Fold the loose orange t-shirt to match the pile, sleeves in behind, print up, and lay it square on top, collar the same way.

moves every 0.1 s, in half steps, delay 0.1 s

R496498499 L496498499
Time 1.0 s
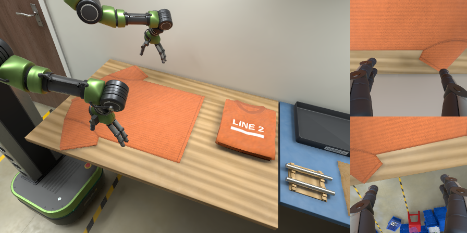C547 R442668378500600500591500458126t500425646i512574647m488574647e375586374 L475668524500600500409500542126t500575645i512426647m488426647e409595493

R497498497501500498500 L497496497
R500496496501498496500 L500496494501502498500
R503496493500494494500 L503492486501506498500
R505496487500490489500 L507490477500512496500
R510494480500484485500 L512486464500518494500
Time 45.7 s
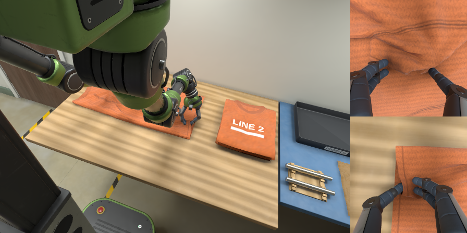C547 R527707436488594467402494517017t500483645i512516646m488517646e493630376 L429707490497600493416501554084t500551645i512450646m488450646e403627412

R516494524 L509494525
R513490522 L507490520503504499500
R512482520504500500500 L506482517
R510474519507500499500 L507474516505504498500
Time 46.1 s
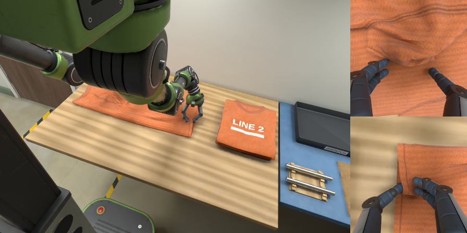C547 R529707440488593465402494517017t500482645i512516646m488517646e495624384 L430707495498600494417502555084t500551645i512450646m488450646e406623417

R507468514510500497500 L505466515
R506464513510500496500 L504464512505502498500
R504464510510500496500t500496501i500505500m500504500 L503464510507502499500
R503466508510500496500 L500466504507502499500
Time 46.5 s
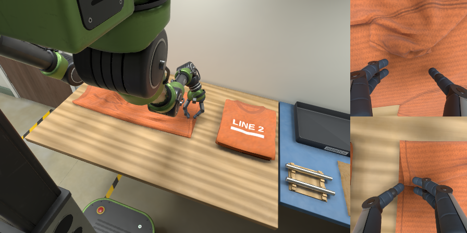C547 R531702443489595470402494517018t500482645i512516646m488517646e496625383 L432702498499600496417501556084t500551645i512450646m488450646e405623417

R503476503 L499476502
R500486500 L498486499503502499500
R500492500
hold
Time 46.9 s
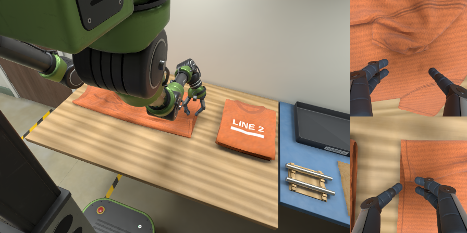C547 R531699444491596473402495517025t500478646i512521646m488521647e495627380 L432699498499600499418500557084t500551645i512450646m488450646e404624415

hold
R499498497500498500500t500498500i500501500m500502500 L497498497500502500500t500498500i500502500m500502500
R497498497502494501500t500490500i500510500m500510500 L497496497500504500500t500490500i500510500m500510500
R498496495504490501500t500490500m500510500 L493496495500506500500t500488500i500512500m500512500
R496494494506484500500 L491494496500510500500t500488500i500512500m500512500
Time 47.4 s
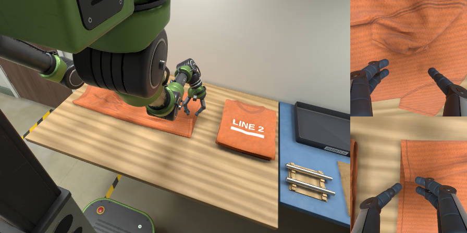C547 R531699444491596473401495516031t500475646i512523647m488523647e495627380 L432699498499600499419500558078t500548646i512453646m488453646e404625415

R496494490506476500500 L487494495500516500500i500507500m500507500
R496492490508470501500 L485492494500520500500t500494499i500505500m500505500
R494490487510464502500 L481492493501524498500t500497500
R494488489513458501500 L480490492501528498500t500496500i500503500m500503500
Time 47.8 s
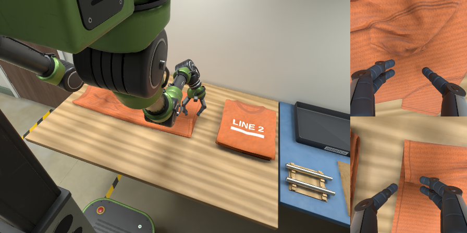C547 R531698443493597476400494504046t500468646i512531646m488531647e493631375 L430698498499600499423500564055t500536645i512464647m488464646e402627412

R494488487514456501500 L478490491503530499500t500488498i500510499m500510499
R493488486514454501500 L478490491502532501500t500498500i500502500m500502500
R494490487514454501500 L478488491502532501500t500490498i500508499m500508499
R494490487514454501500 L478490491500532500500t500504501i500498500m500498500
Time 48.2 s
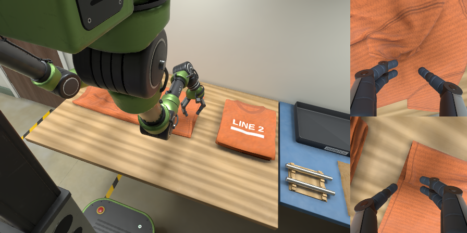C547 R530696442497598481402493480046t500468646i512531646m488531647e490636365 L427696497500600499434500575041t500528644i512470646m488471646e398631408

R494490487514454501500 L478490491500532500500
R494488487514454503500 L477490493500532500500
R494488487514452503500 L477490493501532498500
R494490487514454503500 L477488493501530498500
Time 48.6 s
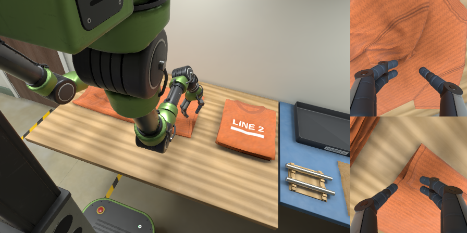C547 R529695440500599489411495455046t500468646i512531646m488531647e488640356 L423695496499600499449500586045t500531645i512469646m488469646e394635403

R494490487514456501500 L478490491503528499500
R496490488513462501500 L481490493503526499500
R496492490510468502500 L483492493502522501500
R497494492508474501500 L487492495500518500500
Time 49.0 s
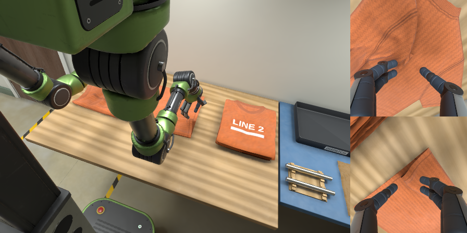C547 R529693438501600496424498435046t500468646i512531646m488531647e486643348 L420694495500600500464500593046t500532645i512469646m488469646e391637399

R498496495506480500500 L491496496500512500500
R498496495504486501500 L493498497500508500500
hold
hold
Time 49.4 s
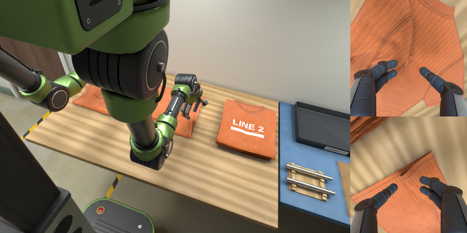C547 R528693438500600500433500425046t500468646i512531646m488531647e485644344 L418693494500600500471500596046t500532645i512469646m488469646e389638398

L499498497500502500500
hold
hold
hold
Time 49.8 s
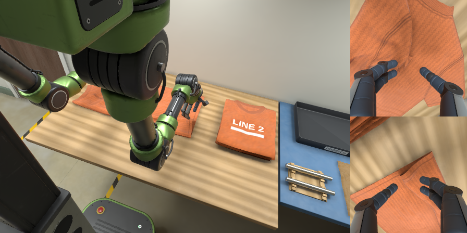C547 R528693437500600500434500425046t500468646i512531646m488531647e485644344 L418693494500600500473500596046t500532645i512469646m488469646e389638397

R498502499 L501500498
R498506499 L499504497
R497514501 L500512496500502500500
R497520501 L500520494500504500500
R497528503 L501528492
